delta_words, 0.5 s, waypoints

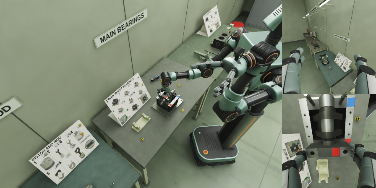R 128 1133 910, 0 100 0, 75 0 -66, 102, tips 0 -60 146, 12 59 147, -12 59 147. L 205 437 427, -94 17 -31, -30 6 95, 126, tips 0 75 145, 12 -74 147, -12 -74 147. Base. Camera 1315, -5 77 64, 100 7 0

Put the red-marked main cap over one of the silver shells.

R down 11 tipaway 0 close 15t500534499i500472500m500472500 L right 1 tipaway 0 B500500500
